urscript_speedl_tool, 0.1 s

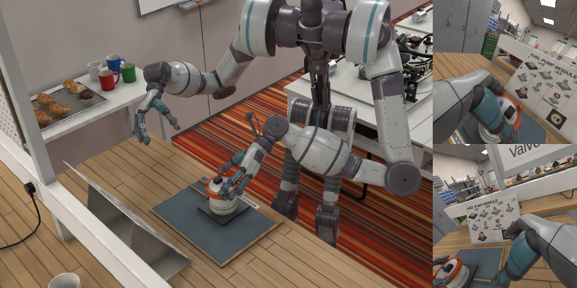R -268 969 1499, 46 65 -61, -80 0 -60, 103, tips 21 -4 153, 30 120 154, 6 119 154. L -55 1043 1294, -81 59 -5, -6 0 100, 102, tips 21 1 154, 29 -122 156, 6 -121 155. Camera 1175, -4 57 82, 100 7 0

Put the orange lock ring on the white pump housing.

speedl(in_tool([0.000, 0.000, 0.000, 0.00, 0.00, 0.00]), a=5) # right
rq_move(34) # right
set_thumb([0.000, 0.000, 0.000]) # right
set_index([0.000, 0.000, 0.000]) # right
set_middle([0.000, 0.000, 0.000]) # right
speedl(in_tool([-0.070, -0.007, 0.043, 0.00, 0.00, 0.00]), a=5) # left
rq_move(68) # left
set_thumb([0.000, 0.000, 0.000]) # left
set_index([0.000, 0.000, 0.000]) # left
set_middle([0.000, 0.000, 0.000]) # left
